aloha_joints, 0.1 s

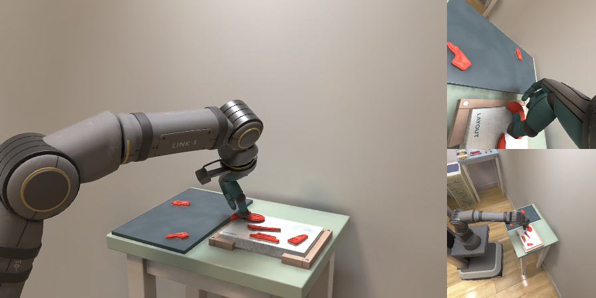R joints 37 17 31 77 20 67 -82, 534 -21 32, 19 -17 -97, 45 89 -7, 18, tips 14 18 90, 14 61 92, 5 36 63. Torso joints 241. Base. Camera -47 -595 378, 66 70 -26, 73 -69 -1
[0.639, 0.299, 0.537, 1.351, 0.356, 1.162, -1.431, 0.22, 0.014, 0.018, 0.090, 0.014, 0.061, 0.092, 0.005, 0.036, 0.063, 0.241, 0.000, 0.000, 0.000]

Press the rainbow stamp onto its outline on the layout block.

[0.643, 0.293, 0.537, 1.383, 0.358, 1.126, -1.453, 0.22, 0.014, 0.018, 0.090, 0.014, 0.061, 0.091, 0.005, 0.036, 0.062, 0.241, 0.000, 0.000, 0.000]
